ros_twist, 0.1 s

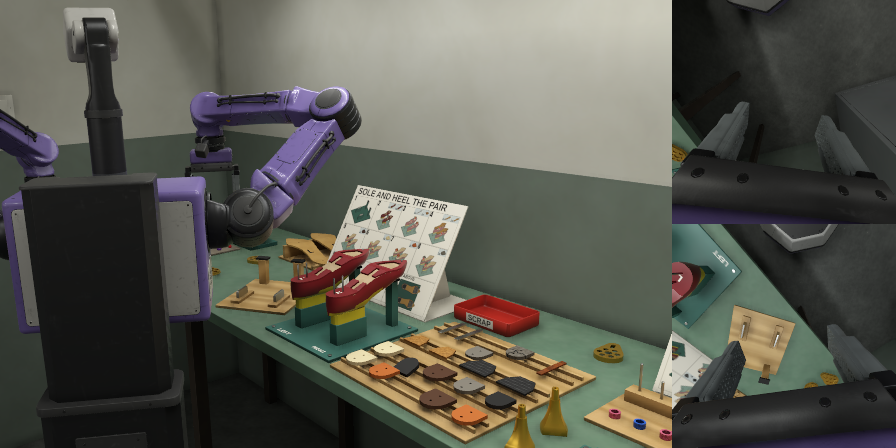R 388 -169 304, 0 0 -100, 0 100 0, 94. L 442 235 222, 0 1 -100, -3 100 1, 76. Base. Camera -1233 -246 621, 96 -13 -23, -14 -99 -3

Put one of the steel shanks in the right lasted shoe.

right_twist: {linear: {x: 0.000, y: 0.000, z: 0.000}, angular: {x: 0.00, y: 0.00, z: 0.00}}
right_gripper: {position: 0.094}
left_twist: {linear: {x: 0.000, y: 0.000, z: 0.000}, angular: {x: 0.00, y: 0.00, z: 0.00}}
left_gripper: {position: 0.076}
cmd_vel: {linear: {x: 0.259, y: 0.000}, angular: {z: 0.00}}
